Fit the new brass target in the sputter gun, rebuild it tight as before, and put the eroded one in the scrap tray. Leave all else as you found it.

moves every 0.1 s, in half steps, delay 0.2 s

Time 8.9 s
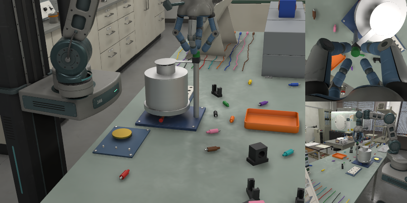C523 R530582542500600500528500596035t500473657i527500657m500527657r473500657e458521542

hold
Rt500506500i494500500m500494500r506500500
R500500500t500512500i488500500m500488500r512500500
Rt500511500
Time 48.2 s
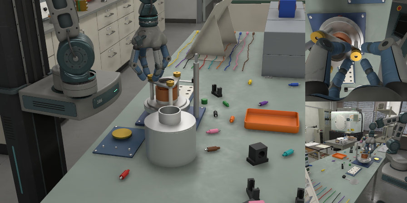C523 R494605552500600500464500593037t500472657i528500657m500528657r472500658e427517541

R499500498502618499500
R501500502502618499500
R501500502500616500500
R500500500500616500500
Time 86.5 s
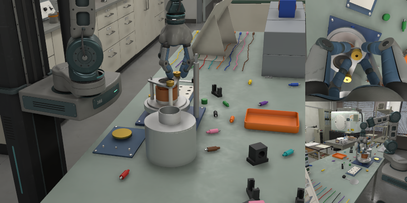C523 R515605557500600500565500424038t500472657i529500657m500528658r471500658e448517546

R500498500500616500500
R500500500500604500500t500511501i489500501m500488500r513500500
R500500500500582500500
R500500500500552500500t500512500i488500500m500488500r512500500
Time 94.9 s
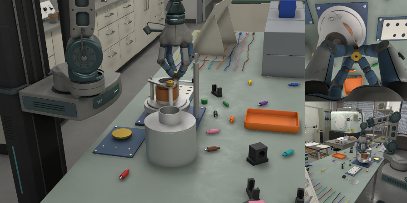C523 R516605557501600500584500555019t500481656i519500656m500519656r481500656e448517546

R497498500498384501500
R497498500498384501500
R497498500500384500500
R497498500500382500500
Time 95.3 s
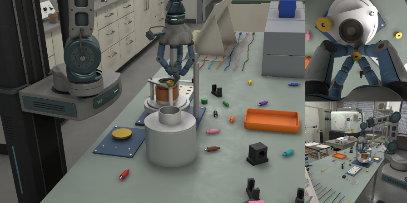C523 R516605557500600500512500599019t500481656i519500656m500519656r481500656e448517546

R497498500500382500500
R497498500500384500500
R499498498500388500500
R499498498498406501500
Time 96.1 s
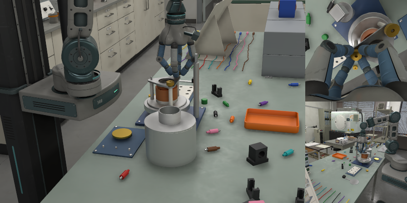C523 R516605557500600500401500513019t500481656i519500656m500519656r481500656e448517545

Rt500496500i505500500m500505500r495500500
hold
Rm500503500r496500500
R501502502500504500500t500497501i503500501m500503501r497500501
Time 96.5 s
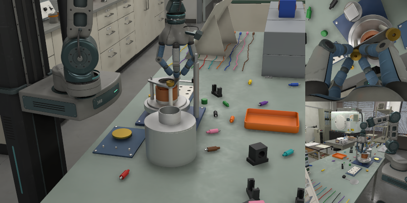C523 R515605557500600500400500507026t500477656i522500656m500522656r477500657e448517545

R500500500499524498500t500497501i503500501m500503501r497500501
R500500500500550500500t500497501m500503501
R498500501500582500500r498500500
R500500500500606500500i501500500
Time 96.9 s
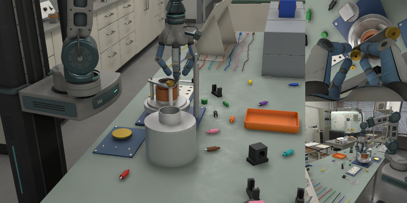C523 R515605557500600500401500514033t500474657i526500657m500526657r474500657e448517545

R500500500500616500500m500501500e499502496
R500500500500616500500
R499500498500616500500
R501500502500618500500
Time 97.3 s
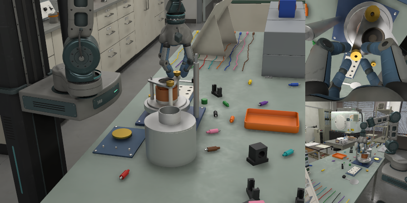C523 R516605557500600500435500576037t500472657i528500657m500528657r472500657e448517545

R500500500500618500500
R499498498500616500500
R500498500500616500500
R501500502500618500500
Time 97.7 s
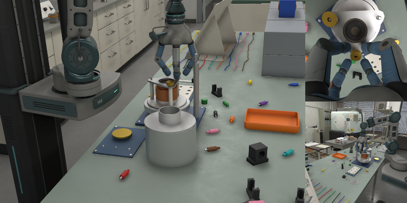C523 R515605557500600500516500599037t500472657i528500657m500528657r472500657e448517545

R500500500500618500500
R500500500500616500500
R500500500502616499500
R500500500502618499500e499500496
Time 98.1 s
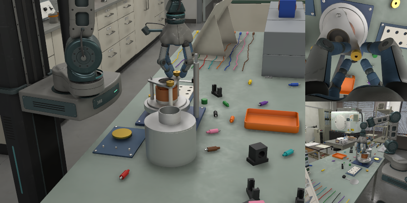C523 R515605557500600499586500551037t500472657i528500657m500528657r472500657e448517546

R500500500500618500500
R499500498500616500500
R500500500500616500500
R500500500500618500500
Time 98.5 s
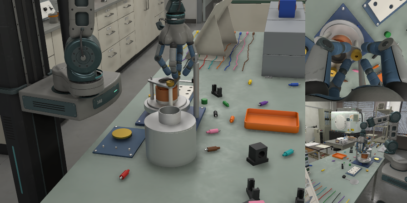C523 R515605557500600500594500467037t500472657i528500657m500528657r472500657e448517546

R500500500502618499500
R500500500502616499500
R500498500500616500500
R500500500500614500500t500506500i495500500m500495500r506500500
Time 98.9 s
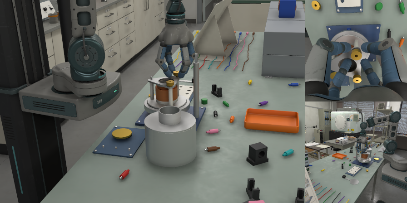C523 R515605557500600500535500406037t500472657i528500657m500528657r472500657e448517547

R500500500500594500500t500512500i489500500m500489500r512500500e500500497
R500500500500566500500t500512500i489500500m500489500r512500500
R499500498500536500500t500501499i498500499m500498499r502500499
R500500500500508500500t500505496i494500496m500494496r506500496
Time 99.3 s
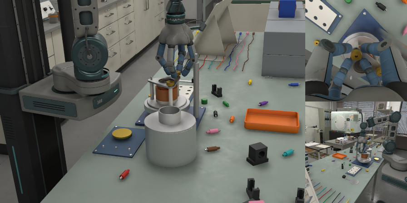C523 R516605557500600500457500409027t500478658i524500657m500524657r476500658e448517548

R499502498500478500500t500510494i486500492m500486492r514500492
R499500498500450500500t500513494i481500490m500481490r519500490
R499498498500418500500t500512494m500483491
R500498500500394500500
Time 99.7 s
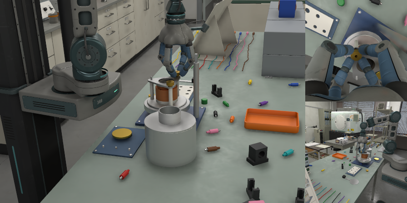C523 R516605557500600500450500414021t500480657i520500656m500520656r480500657e448517547

R500498500500386500500r517500491
R499498498500384500500
R499498498500382500500
R500498500500382500500
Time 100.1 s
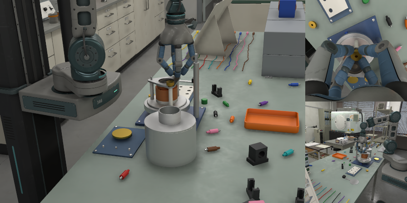C523 R516605557500600500518500402019t500481656i520500656m500519656r481500656e448517547

R500498500500384500500
R500498500500384500500
R500498500500382500500
R498498501500382500500
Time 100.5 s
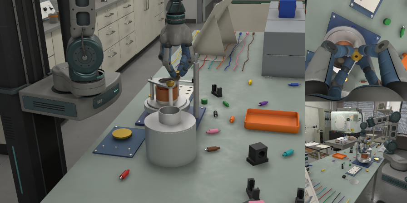C523 R515605557500600500587500450019t500481656i520500656m500519656r481500656e448517546

R498498501500384500500
R498498501500384500500
R498498501500382500500
R498498501500382500500
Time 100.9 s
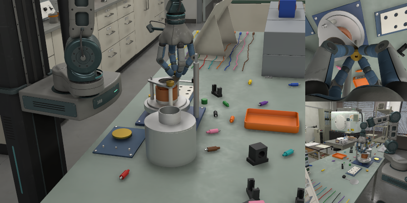C523 R516605557500600500594500534019t500481656i519500656m500519656r481500656e448517546

R498498501500382500500
R498498501500384500500
R498498501499384498500
R497498500499382498500
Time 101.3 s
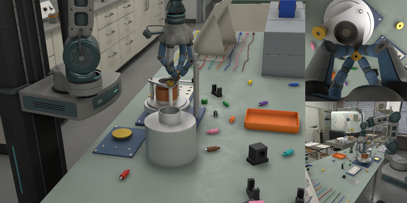C523 R516605557500600501534500594019t500481656i519500656m500519656r481500656e448517545

R497498500500382500500
R498498501498384501500
R498500501498384501500
R497498500500386500500
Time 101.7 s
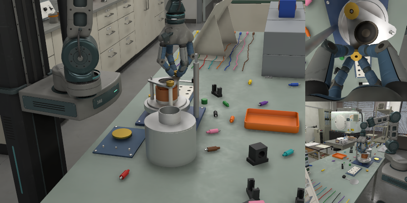C523 R516605557500600500450500587019t500481656i519500656m500519656r481500656e448517545

R499498498500406500500i483499490r517499490
R499500498500434500500i483499490r517499490
R500496500500464500500i483499491r517499490
R498494501i483499491r517499490
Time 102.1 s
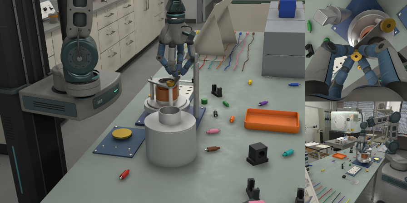C523 R515604557500600500403500524019t500481656i519500656m500519656r481500656e448517545

R498494501i483499491r517499491
Ri483499491r517499491
Ri483498491r517498491
Ri483498491r517498491
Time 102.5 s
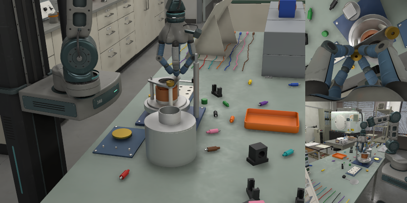C523 R515604557500600500400500509019t500481656i519500656m500519656r481500656e448517545

R500496500i483498491r517498491
R498478501500504500500i483498491r517498491
R494462509500512500500i483498491r517498491
R484466539500544500500i483498491r517498491
R475484571500576500500i483498491r517498491
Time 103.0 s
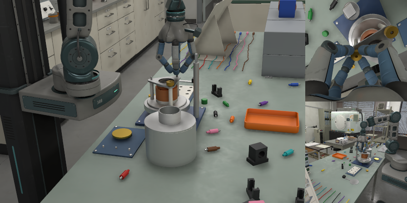C523 R515602558500600500400500510019t500481656i519500656m500519656r481500656e447517545

R468504585500594500500i483498491r517498491
R467520584500596500500i483498491r517498491
R472532573501584502500i483498491r517498491
R476540562501572502500i483498491r517498491
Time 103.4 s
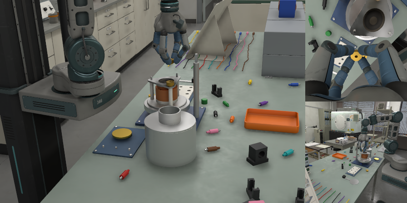C523 R511598570501600500416501555019t500481656i519500656m500519656r481500656e444517546

R478550558501566502500i483498491r517498491
R478560558502568499500i483498491r517498491
R476570562502572499500i483498491r517498491
R472576567503578500500i483498491r517498491e537508540
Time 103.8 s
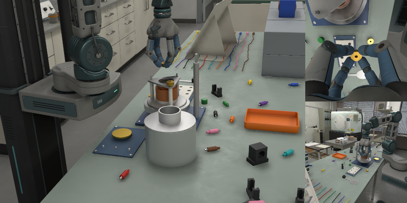C523 R505606585500600499459501591019t500481656i519500656m500519656r481500656e448517548

R474578569501578502500i483498491r517498491e539514550
R473578562500574500500i483498491r517498491
R485576543502550499500i483498491r517498491
R493568520503524500500i483498491r517498491
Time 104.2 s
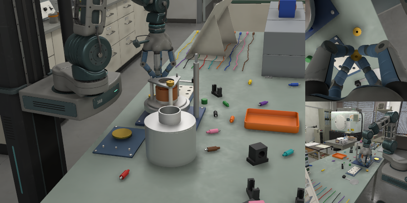C523 R499623598500600499514501599019t500481656i519500656m500519656r481500656e456518557

R496546505503508500500i483498491r517498491
R501526502t500508496i487498494m500487493r513498494
R500512500t500503499i496499498m500496498r504499498
Rt500499500i501500500m500501500r499500500
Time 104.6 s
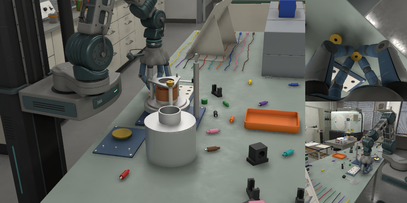C523 R497637605500600500537501593019t500481656i519500656m500519656r481500656e463521566

Rt500497500i503500500m500503500r497500500
Rt500496500i504500500m500504500r496500500
hold
Rt500497500m500503500r497500500
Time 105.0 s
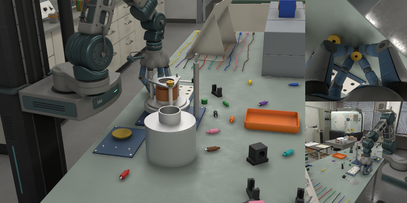C523 R497638605500600500537500593024t500479657i521500656m500521656r479500656e464522567

Rt500497501i502500501m500503501r497500501
Rt500497501i503500501r497500501
Rm500502501
hold
Rt500499500r499500500
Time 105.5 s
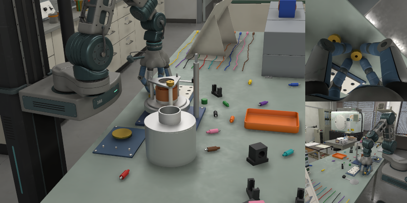C523 R497638605500600500537500593034t500474657i526500657m500526657r474500657e464522567

hold
R500496500
R500476500500502500500
R502454496500508500500
R503432478500536500500
R506418458500568500500
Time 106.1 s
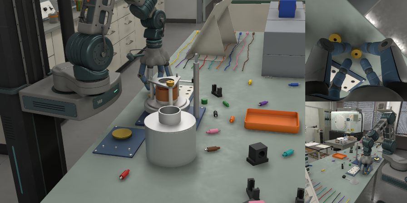C523 R497635605500600500538500592035t500473657i527500657m500527657r473500657e463521565

R510420446500588500500
R512428439500598500500
R514432438498602501500
R511432437498602501500
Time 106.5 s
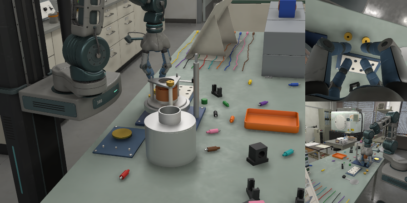C523 R499618596500600500579499562035t500473657i527500657m500527657r473500657e453518554

R509442444498592501500
R509452451500582500500
R511460450500584500500
R510468443498594501500
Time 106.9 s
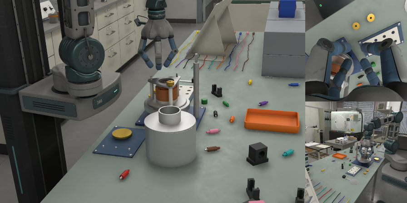C523 R501605583500600500600500495035t500473657i527500657m500527657r473500657e444517546

R511480437498600501500
R511488437500602500500
R512492439500602500500
R512496439500602500500
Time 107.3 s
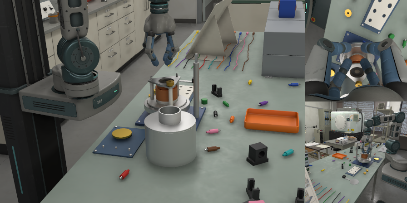C523 R503599571500600500572500431035t500473657i527500657m500527657r473500657e439517543

R512500439497602500500
R509498439497602500500
R509498439500602500500
R511498437500602500500
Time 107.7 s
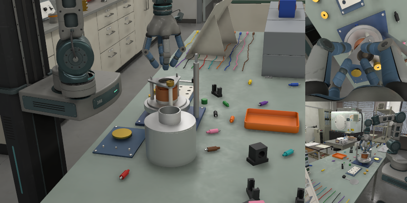C523 R506598557500600500504500400035t500473657i527500657m500527657r473500657e437517542

R512498439499602498500
R512498442499598498500e507502490
R509498449500586500500
R505500459500568500500
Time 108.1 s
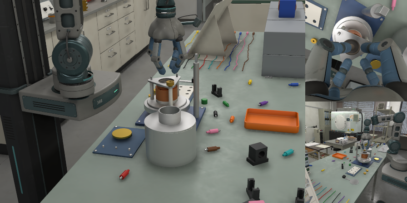C523 R508597544500600500434500425035t500473657i527500657m500527657r473500657e437517542

R506500478497538500500
hold
R500498500500500500500
R498500501
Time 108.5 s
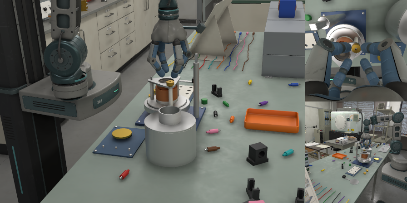C523 R509597537500600500409500458035t500473657i527500657m500527657r473500657e439517540

hold
R500502500500502500500
R500516500500512500500
R500532500500520500500
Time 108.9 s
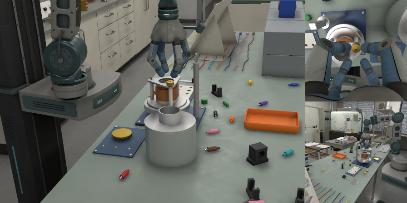C523 R509597537500600500410500457035t500473657i527500657m500527657r473500657e439517540

R500538500500524500500
R500534500499524498500
R500520500499514498500
R500506500500504500500
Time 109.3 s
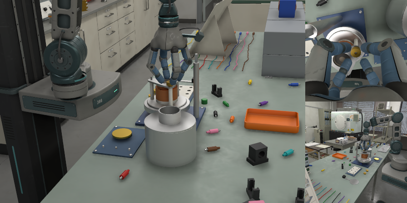C523 R509604537500600500404500471035t500473657i527500657m500527657r473500657e440517540

hold
Rt500506500i495500500m500494500r505500500
Rt500512500i489500500m500488500r511500500
Rt500511500i488500500r511500500
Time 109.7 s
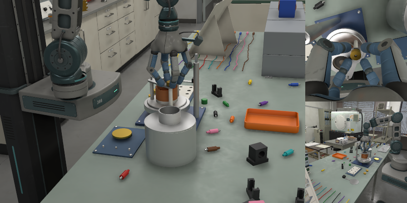C523 R509605536500600500403500475035t500473657i527500657m500527657r473500657e441517540

Rt500504498i493500497m500493497r507500497
Rt500511492i484500490m500483489r517500490
Rt500519487i473500481m500472480r528500481
Rt500520488i472500481m500471481r529500481
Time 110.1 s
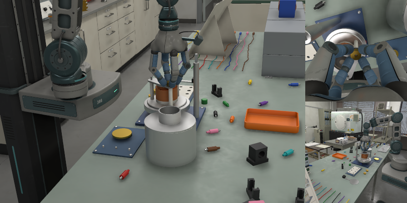C523 R509605537500600500403500475021t500480658i520500658m500520658r480500658e441517540

Rt500519489i473500482m500473482r528500482
Ri473500483
hold
Rt500518490
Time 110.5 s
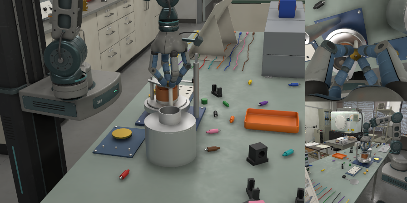C523 R509606537500600500403500475019t500481656i518500656m500518656r481500656e441517540

hold
hold
R500496500
R500494500
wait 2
R500494500500476500500
R500494500500448500500
R499494498500418500500
R497494500500396500500
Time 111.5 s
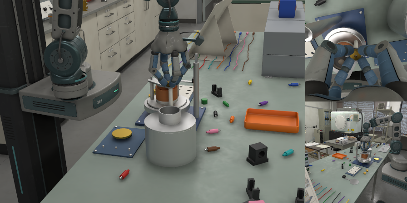C523 R509606537500600500407500463018t500481656i518500656m500518656r481500656e441517540

R498494501500384500500
R498494501500382500500
R497494500500380500500
R497494500500380500500
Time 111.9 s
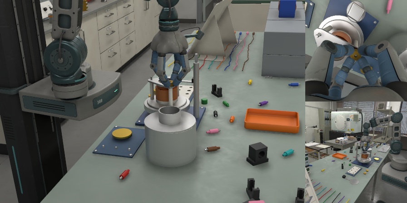C523 R509606536500600500459500409018t500481656i519500656m500518656r481500656e441517540

R497494500500382500500
R497494500500382500500
R497494500501382502500
R497494500501382502500
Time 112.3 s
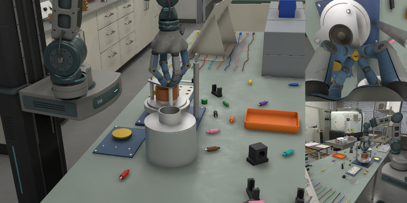C523 R510605537500600500544499410018t500481656i519500656m500518656r481500656e441517540

R497494500500382500500
R497494500500382500500
R497494500500382500500i473499483r528499482
R497494500500382500500
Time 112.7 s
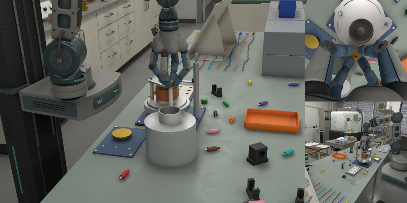C523 R510605537500600500597500477018t500481656i519500656m500518656r481500656e441517540

R497494500500382500500
R499494498498382501500t500517491i473499483r528499482
R499494498498382501500i473499483r528499482
R499494498500382500500i473499483r528499482
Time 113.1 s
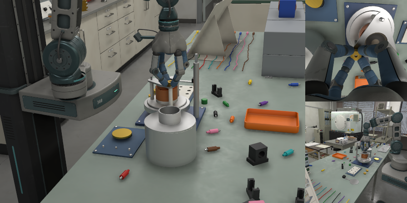C523 R510605537500600500580500561018t500481656i519500656m500518656r481500656e441517540

R499494498500380500500i473499483r528499482e495506496
R499494498500380500500i473499483r528499482
R499494498499382498500i473499482r528499481
R499494498500382500500i473499483r528499481
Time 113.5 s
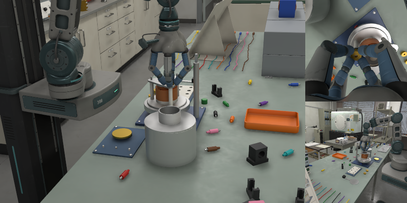C523 R509605537500600500503500600018t500481656i518500656m500518656r481500656e441518540

R499494498500382500500i473499482r528499481
R499494498500386500500i473499483r528499481
R499494498499406498500i473499482r528499481
R499494498499432498500t500513494i479499488m500479488r522499487
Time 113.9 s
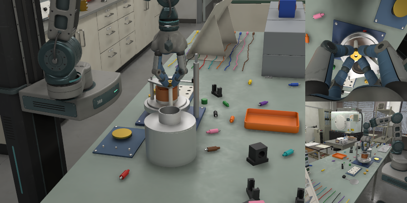C523 R509605537500600500425500566018t500481656i518500656m500518656r481500656e441518540

R499494498500462500500t500504498i493500496m500493496r508500496
Rt500499500i501500500m500501500r499500500
R499496498500498500500t500497500i503500500m500503500r497500500
Rt500496500i505500500m500505500r496500500
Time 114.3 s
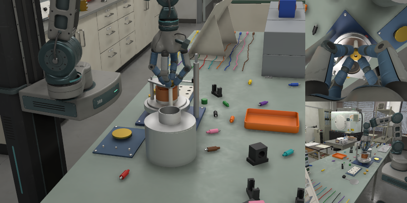C523 R509605537500600500404500529020t500480656i519500656m500519656r480500656e441518540

Rt500493500i507500500m500507500r494500500
Rt500495501i506500501m500506501r494500500
Ri504500501m500504501
Rt500499501
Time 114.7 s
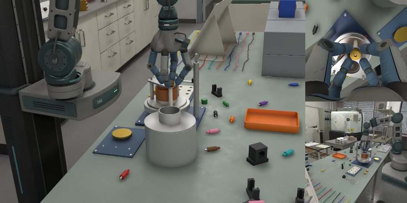C523 R509605536500600500404500529032t500474656i525500656m500525657r475500657e440518540

hold
R500502503i501500500m500501500
Rr500500501
hold
hold
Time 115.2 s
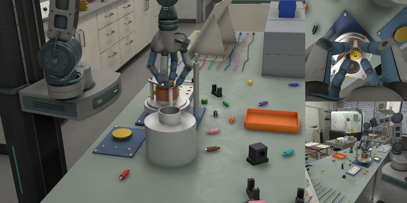C523 R509605537500600500404500529037t500472658i528500657m500528657r471500657e440518540

R500500500500524500500
R500500500500552500500
R502500499500582500500
R502500499500604500500
